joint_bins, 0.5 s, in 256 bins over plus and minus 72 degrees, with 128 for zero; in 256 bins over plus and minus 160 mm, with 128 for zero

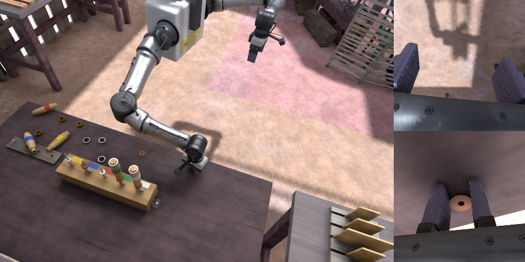R joints 38 75 -47 89 79 -81 -76, 449 -568 12, 0 0 -100, -100 8 0, 27. L joints 104 18 -85 103 105 -96 86, 449 2 277, 0 0 -100, 0 -100 0, 94. Torso joints 261. Base. Camera 678 -1064 983, -26 56 -79, 87 49 6

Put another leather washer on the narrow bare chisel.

126 143 131 144 137 126 141 0 128 128 128 128 128 128 128 255 128 128 128 128
